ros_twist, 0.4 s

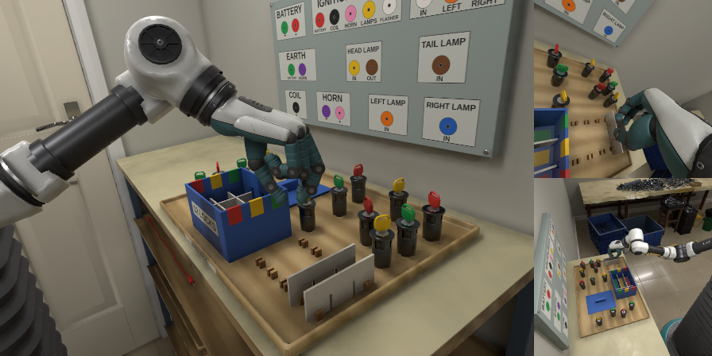R 540 -500 990, 9 -13 -99, 79 -60 15, 12, tips 15 33 124, 24 60 125, 6 60 125, -10 41 66, -22 38 60. Base. Camera 318 -825 1163, 47 81 -35, 84 -54 -11

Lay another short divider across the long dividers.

twist: {linear: {x: 0.006, y: -0.112, z: 0.000}, angular: {x: 0.13, y: 0.00, z: -1.23}}
gripper: {position: 0.011}
thumb: {thumb_x: 0.000, thumb_y: 0.000, thumb_z: 0.000}
index: {index_x: 0.000, index_y: 0.000, index_z: 0.000}
middle: {middle_x: 0.000, middle_y: 0.000, middle_z: 0.000}
ring: {ring_x: 0.000, ring_y: 0.000, ring_z: 0.000}
little: {little_x: 0.000, little_y: 0.000, little_z: 0.000}
cmd_vel: {linear: {x: 0.000, y: 0.000}, angular: {z: 0.000}}
